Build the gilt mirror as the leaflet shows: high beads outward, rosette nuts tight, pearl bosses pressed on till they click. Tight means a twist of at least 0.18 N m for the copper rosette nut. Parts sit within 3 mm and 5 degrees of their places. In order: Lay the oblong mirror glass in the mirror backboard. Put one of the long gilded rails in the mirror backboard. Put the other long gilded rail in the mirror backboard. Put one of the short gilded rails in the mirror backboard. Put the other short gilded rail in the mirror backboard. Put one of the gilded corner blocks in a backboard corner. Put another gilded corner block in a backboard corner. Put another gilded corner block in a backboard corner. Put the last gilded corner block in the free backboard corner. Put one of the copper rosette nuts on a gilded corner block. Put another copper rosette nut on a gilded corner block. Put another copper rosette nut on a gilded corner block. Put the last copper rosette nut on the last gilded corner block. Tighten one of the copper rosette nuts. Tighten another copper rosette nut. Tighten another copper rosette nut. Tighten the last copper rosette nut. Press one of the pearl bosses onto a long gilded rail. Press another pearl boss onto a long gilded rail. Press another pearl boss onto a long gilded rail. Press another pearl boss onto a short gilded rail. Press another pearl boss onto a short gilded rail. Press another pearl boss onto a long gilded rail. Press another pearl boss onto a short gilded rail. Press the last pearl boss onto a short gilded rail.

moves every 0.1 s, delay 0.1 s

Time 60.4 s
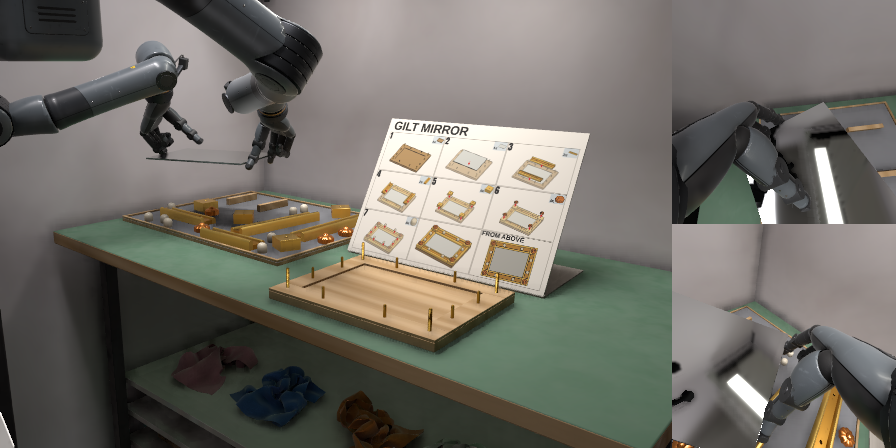C514 R460556623471595513542500591071t517482618i528596626m506543575r487540567e481499505 L409551633552583521582459460071t517513622i529395623m506457575r487460567e333529567

R481508480501492501500i500499500 L491509463500494500500e489504473
R481508480500492501500 L491509463500494500500e489502474
R482508481500493501500i500499500 L493508466500495499500
R483507483500493501500 L494508470500495499500
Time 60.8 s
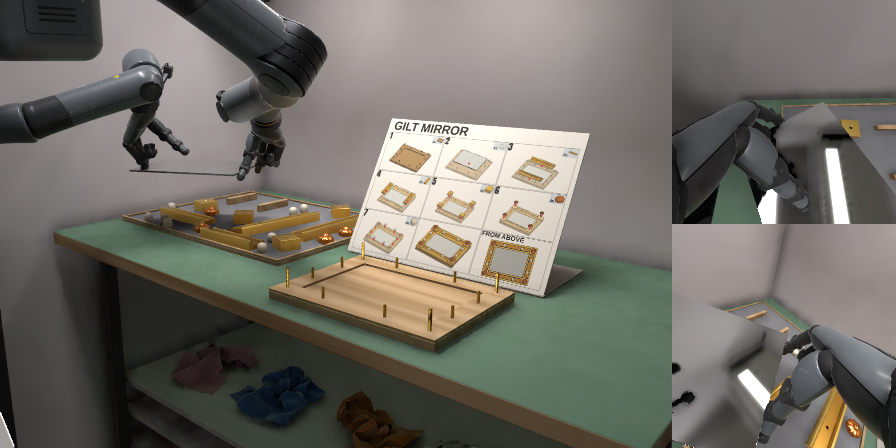C514 R455560613470595510531500595071t516482618i528596626m506543575r487540567e483499498 L403555618549583527586460469071t517513622i529395623m506457575r487460567e327531555

R484505485500494501500 L496507473499496499500e495500475
R485504487500495501500 L497506477499497499500e496500478
R489503492500496501500i500500499 L500503485
L503500494500500499500
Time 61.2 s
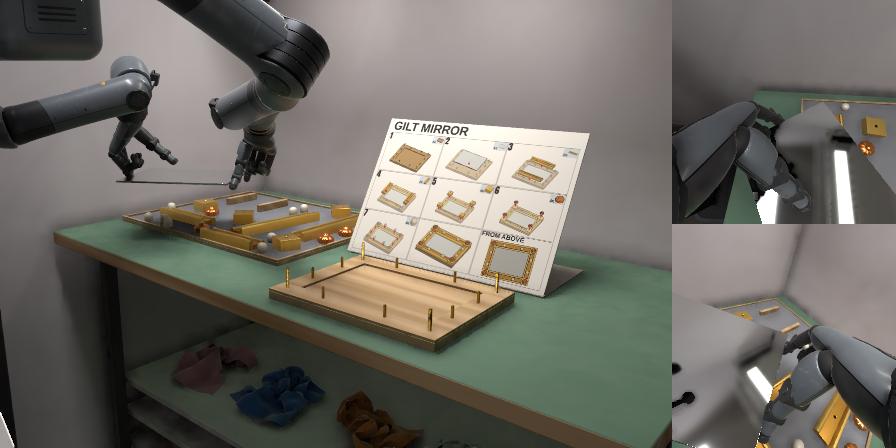C514 R451564606469595507523501597071t516482618i528597626m506543575r487540567e483499494 L399559607547583530588459476071t517513622i529394623m506457575r487460567e323530545

Ri500501500
R493498501i500498501
R493498501501500500500
Ri500498500
